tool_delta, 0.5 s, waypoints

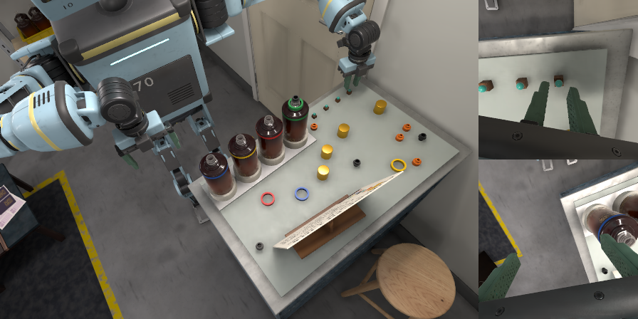R -307 622 412, 0 100 1, 89 0 46, 110. L 303 848 806, -1 100 0, 95 1 30, 26. Base. Camera 910, -12 85 51, 99 14 0

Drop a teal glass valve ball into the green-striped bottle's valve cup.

R500500500 L501500509500500500500 B500500500
